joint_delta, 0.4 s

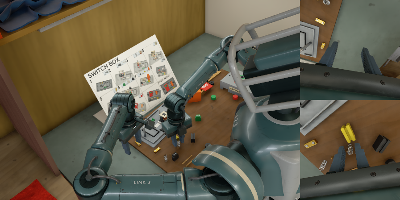R joints 97 10 -110 97 -86 70 101, 399 17 40, 0 0 -100, -26 -97 0, 23. L joints 93 48 -88 107 93 -93 69, 446 201 143, 0 0 -100, -18 98 0, 53. Torso joints 394. Base. Camera -182 577 957, 61 -47 -64, -68 -72 -12

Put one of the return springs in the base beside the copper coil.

R498500499498499499500486 B500500500
